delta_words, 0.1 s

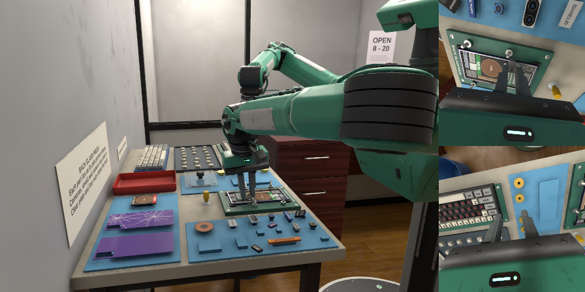R 104 260 993, 0 100 0, 15 0 -99, 36. L 70 336 732, 9 99 13, -98 11 -14, 14. Base. Camera 377, 0 27 96, 100 1 0

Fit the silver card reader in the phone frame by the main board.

R right 0 L right 1 down 7 near 1 tipaway 0 close 2 B500500500
